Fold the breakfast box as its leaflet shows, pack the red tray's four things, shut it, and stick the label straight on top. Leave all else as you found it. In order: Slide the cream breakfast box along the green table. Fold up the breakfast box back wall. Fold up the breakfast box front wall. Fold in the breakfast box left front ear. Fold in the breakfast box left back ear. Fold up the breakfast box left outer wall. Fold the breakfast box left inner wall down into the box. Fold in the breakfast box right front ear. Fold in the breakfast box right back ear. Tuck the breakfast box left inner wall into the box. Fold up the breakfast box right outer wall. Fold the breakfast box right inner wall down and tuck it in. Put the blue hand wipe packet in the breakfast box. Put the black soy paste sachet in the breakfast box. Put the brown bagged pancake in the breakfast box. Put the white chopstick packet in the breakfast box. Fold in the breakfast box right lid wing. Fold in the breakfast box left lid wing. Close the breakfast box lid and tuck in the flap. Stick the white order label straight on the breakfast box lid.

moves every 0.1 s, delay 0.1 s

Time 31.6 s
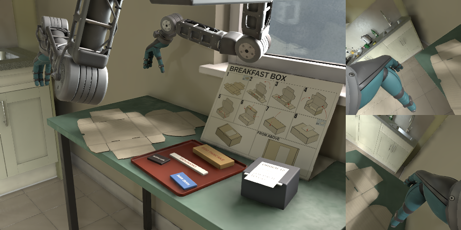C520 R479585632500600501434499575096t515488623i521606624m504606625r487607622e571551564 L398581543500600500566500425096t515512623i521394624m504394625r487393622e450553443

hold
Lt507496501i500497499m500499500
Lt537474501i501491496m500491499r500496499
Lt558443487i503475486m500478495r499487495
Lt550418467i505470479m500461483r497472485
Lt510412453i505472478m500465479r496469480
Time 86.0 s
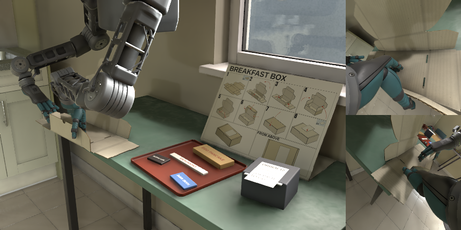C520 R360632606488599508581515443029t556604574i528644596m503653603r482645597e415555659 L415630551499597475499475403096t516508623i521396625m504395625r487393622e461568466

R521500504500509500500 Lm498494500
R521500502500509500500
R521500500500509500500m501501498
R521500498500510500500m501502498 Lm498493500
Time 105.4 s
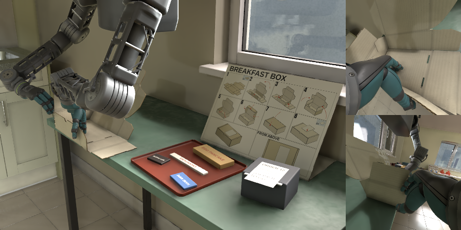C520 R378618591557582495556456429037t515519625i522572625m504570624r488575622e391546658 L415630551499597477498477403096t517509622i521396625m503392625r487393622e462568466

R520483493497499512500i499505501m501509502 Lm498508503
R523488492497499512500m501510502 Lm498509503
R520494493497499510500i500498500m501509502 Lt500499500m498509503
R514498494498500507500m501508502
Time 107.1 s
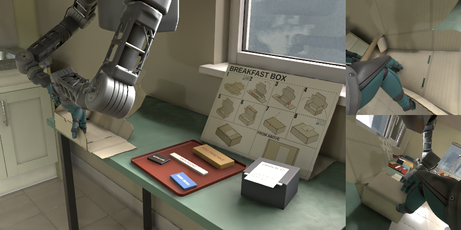C520 R388610587536593489565466432041t515519625i521574626m504576625r488575622e396532670 L414630552499597477499477403096t516509622i521396625m504393625r487393622e461568466

hold
Rm499502501
Rm499501501
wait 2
Rm500501501
Rm500500501
Lm499512502
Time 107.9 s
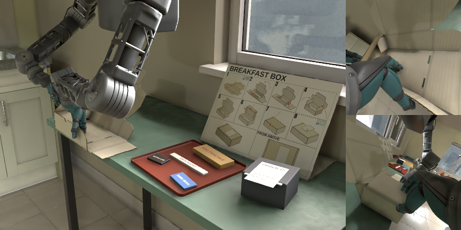C520 R388610587536592489566466432041t515519625i521574626m504576626r488575622e396532670 L414630552499597477499477403096t516509622i521396625m504393625r487393622e461568466

Rm499500500
hold
Lm499512503
hold
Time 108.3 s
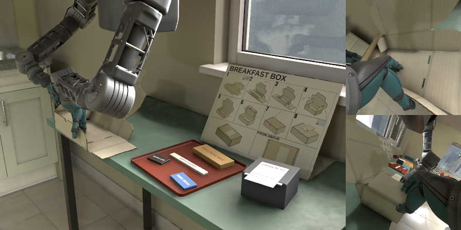C520 R388610587536592489565466432040t515519625i521574626m503575626r488575622e396532670 L414630552499597477499477403096t516509622i521396625m504393625r487393622e461569466

Rm500500499 Lm500512503
hold
hold
hold
Rm501500501
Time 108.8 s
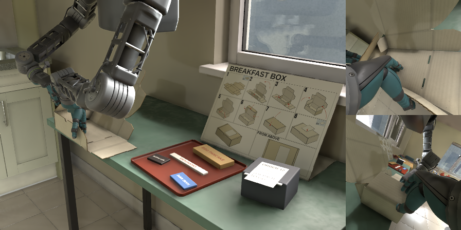C520 R388610587536593489565466432040t515519625i521574626m504574625r488575621e396532670 L414630552499597477499477403096t516509622i521396625m504393625r487393622e461569466

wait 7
Rm499501501
hold
Lm500513503
Rm500501500
hold
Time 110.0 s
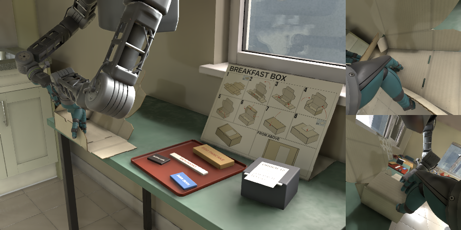C520 R388610587536593489565466432040t515519625i521574626m504574626r488575622e396532670 L414630552499597477499477403096t516509622i521396625m504393625r487393622e461569466

hold
Lm499513503
hold
hold
hold
hold
hold
hold
hold
hold
Rm500501501
hold
hold
Lm500513503
Lt501500500
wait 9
Rm500502500
hold
hold
hold
hold
hold
Rm499501501
hold
hold
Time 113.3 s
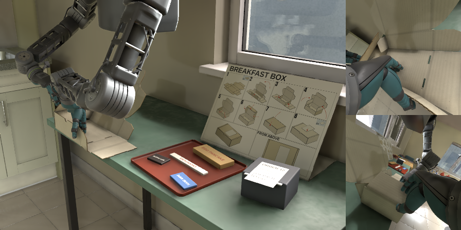C520 R388610587536593489565466432040t515519625i521574626m504574625r488575622e396532670 L414630552499597477499477403096t516509622i521396625m504394625r487393622e461569466

hold
R503502503496502499500t500506500i500493500m500495500r500494500 Lm499512503
R506504508491504498500t500503500i500497500m500499500 Lt500499500
R509506513488506497500t501514497i500492498m501496499r500494500
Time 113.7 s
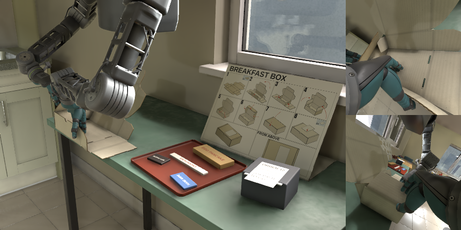C520 R388610588537592484564463433034t515522625i521571626m503572625r488572622e397532671 L414630552499597477499477403096t516509622i521396625m504393625r487393622e461569466

R509507514486506496500t502525493i500487496m501493498r500495500
R509507516486507496500t503531489i499482495m501491498r500496500
R509507515486507496500m500492498r500496500 Lm499512502
R508507511486505496500t501512495i500491498m500493499
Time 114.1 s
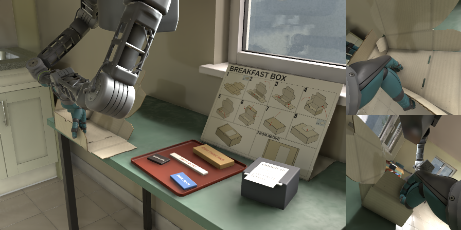C520 R392612594539584463555446436000t517547617i520557622m505563623r488565621e407533674 L414630552499597478499478403096t516508622i521396625m504394626r487393622e461569466

R505506506487503495500t500502500i500494499m500497500
R503505502490502493500t499495503i500498500m500500501
R501504500491501492500t498482507i500507503m500504503
R501504499491500493500e497515490
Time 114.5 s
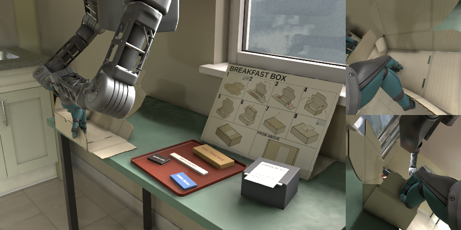C520 R394614597544572447546431444000t516545619i521557623m504559623r488563621e413539672 L415630552499597477499477403096t516508622i521396625m504394625r487393622e461569466

R501504498492499494500m500503502
R501503498494499495500 Lm500512502
R502503497496500496500i500504501
R502503497497500497500 Lm500511503
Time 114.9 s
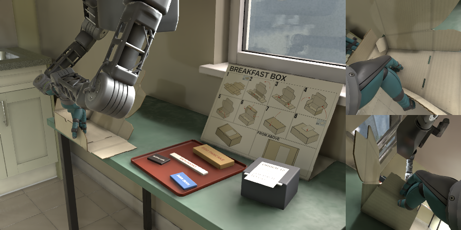C520 R394615597550562440540421453016t515531625i521561625m504563625r488563621e413545668 L414630552499597477499477403096t516508622i521396625m504394625r487393622e461568466

R502502497498500498500i501504501
R502501497499500499500
Ri501504501
Lm500510503
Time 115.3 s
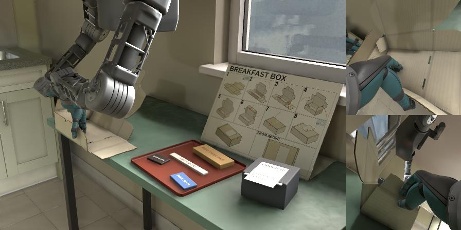C520 R394615596552559438538419455017t515530625i521562625m504563625r488563621e413547666 L414630552499597477499477403096t516508622i521396625m504395625r487393622e461568466

R501501498i500505500
hold
Lm499509502
R501501498
R501503498i500501501
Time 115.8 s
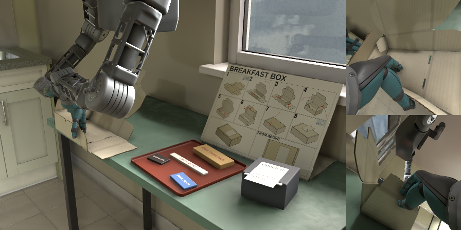C520 R394615596552559438538419455018t515530625i521565625m504563625r488563621e413547666 L414630552499597477499477403096t516508622i521396625m504394626r487393622e461568466

R502506498
R502508497i499499501m499500500
R502508497i499497500
R502508497 Lm499508502
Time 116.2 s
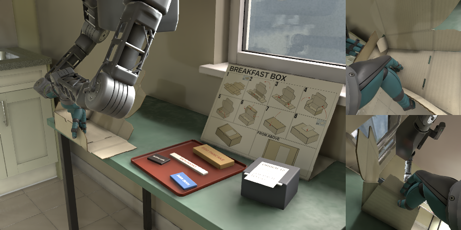C520 R394617596552559438538419455020t515530625i521567626m504565626r488563621e413548665 L414630552499597477499477403096t516508622i521396625m504395625r487393622e461568466

R502508496i500497499
R502508496m500495499
R502508497i501497499m500494499 Lm499507503
R502507497m501492499
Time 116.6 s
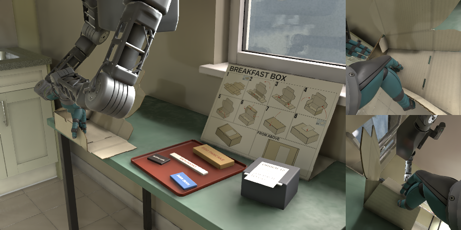C520 R394618596552558438538419456021t515530625i521565626m503568626r488563621e413550664 L414630552499597477499477403096t516508622i521396625m504395625r487393622e461568466

Ri500495499m501491498
Rm500489498
Ri500494498m500488497
Ri500494498m500487497 Lm498506502
R503508496i500494498m501486496
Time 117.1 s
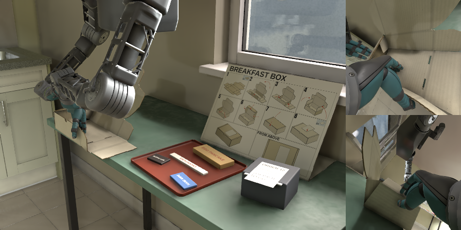C520 R394619596552558437538418456022t515530625i521565626m504569627r488563621e413550663 L414630552499597477499477403096t516508622i521396625m504395625r487393622e461568466

R503510496m501486496
R503511497i499494499m501485496
R503511497i499493499m500483495 Lm498505502
R504511496i499491498m500481494
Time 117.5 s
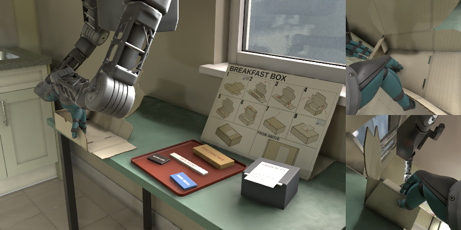C520 R394619596552557437538418457023t515530625i522566626m504570627r488563621e413551663 L414630552499597477499477403096t516508622i521396625m504395625r487393622e461568466

R504512495m500479493 L502510491
Ri499489497m501478492
Rm501477491 Lm498504502
Ri499488497m501475491
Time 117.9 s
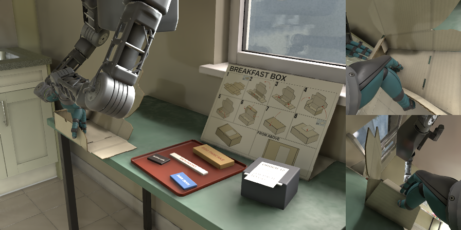C520 R394620597553556436537417458023t515530625i521567626m504570627r488563621e412551662 L414630552499597477498477403096t516508622i521396625m504395625r487393622e462568466

Ri499487497m501474490 Lm498503502
Ri499487496m501473489
Ri499486496m501472488
hold
Ri499486496m501471487
Ri499485496m501470486 Lm498503502
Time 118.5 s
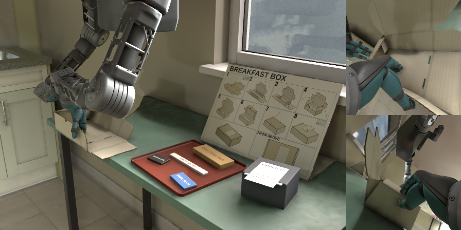C520 R394619596553556436537417458022t515530625i521566626m504569627r488563621e412552662 L414630552499597477499477403096t516508622i521396625m504395625r487393622e462568466

Ri500485495m502470485
Rm505471486 Lm498502502
Lm498502503
Ri499486495m502472487
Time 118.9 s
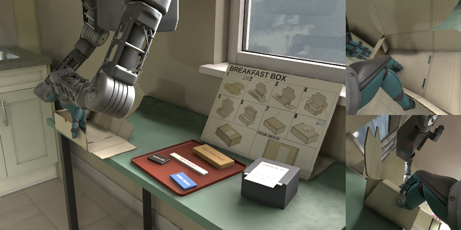C520 R394619596553556436537417458020t515530625i522564626m503566625r488563621e412552662 L414630552499597477499477403096t516508622i521396625m504394625r487393622e462568466

hold
hold
R505512498
Ri499486496m502473488 Lm497502501
Lt500503501
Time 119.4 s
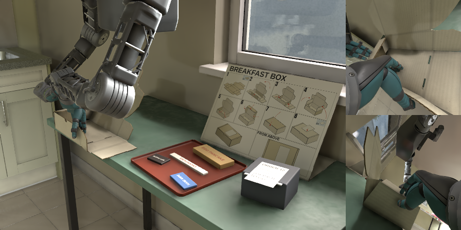C520 R394619596553556436537417458019t515530625i521563625m503565625r488563621e413551662 L414630552499597478499477403096t516508622i521396625m504394626r487393622e462568466

Lt499504501
hold
hold
L502508493t501493502i500502501m498505502r500503500
L501505493t501497501i500505501m499506501r500505500
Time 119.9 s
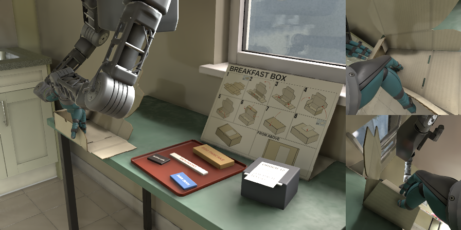C520 R394619596553556436537417458018t515530625i522563625m503564625r488563621e413551663 L414630551499597477498477403096t514515622i521396625m504393625r487393622e462568466

L501496492m500506500
Ri498487495 L501485491i500504500r500504499
L503471493m501505500r500504500
L504462493t500494502i500499500m500501500
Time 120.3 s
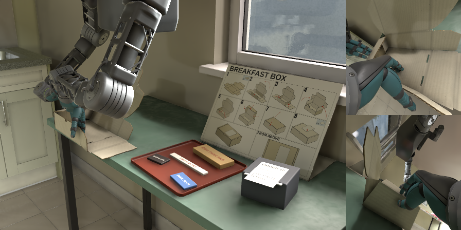C520 R394619596552556436537417458018t515530625i521562625m503564625r488563621e413551663 L414626549500596473499473404096t515511623i521402626m504398625r487399622e460567464

Ri500488496 L504460490t500482503i500505501m500504500r500502500
Rm502474489 L502463485t500493501i500501500
Ri500489497 L500472475t500492501i500505500
L498483466t500505499i500497499
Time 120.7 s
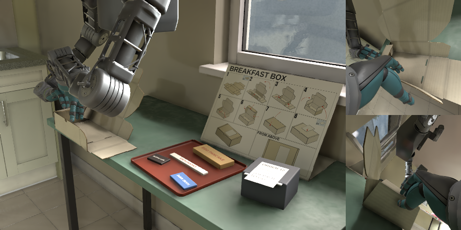C520 R394619596552556436537417458018t515530625i520562625m503564625r488563621e413551663 L415611545500596473499473404081t515499626i521405626m504402625r487402622e459564460

Ri500490497 L498494458500498500500i500498499
Rm502474488 L500503455502497500500
L505511455504494500500
L510517456506491500500
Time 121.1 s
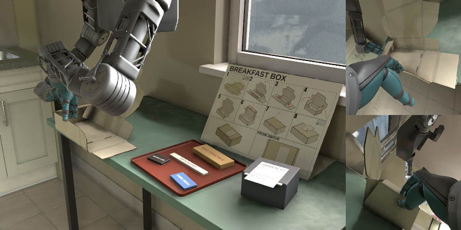C520 R394619596552556436538417458018t515530625i520562625m504564626r488563621e413551663 L414607529500597474502474403086t515503625i521403625m504403625r487402622e466559448

Ri500491497m498475488 L516522458507489500500
Ri500492497m497475487 L518523460507488501500
Rm497476489 L518523462507488501500
Ri500493498 L517520465507489501500
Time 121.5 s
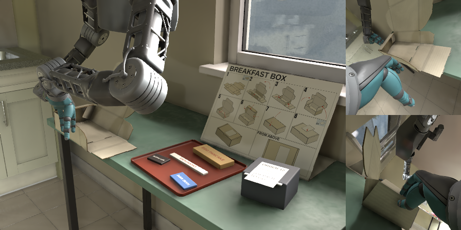C520 R393619596552557436537418457015t515530625i520561625m506560623r488563621e412551663 L419615512502599484517484403086t515504625i521403625m504403625r487402622e486554437

Rm499479491 L513516473505492501500
Ri500494498 L509510482503495500500
Rm499480492 L505505491
Ri501494498 L503502495500499500500
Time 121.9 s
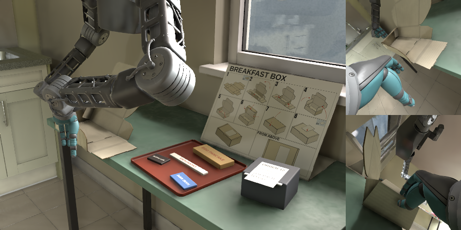C520 R393619596552557436537418457015t515530625i520561625m505560624r488563621e413551663 L424621501503600493530492405086t515504625i521403625m504403625r487402622e498548432

Ri501495499m501481493
hold
Ri500495499m500482494
hold
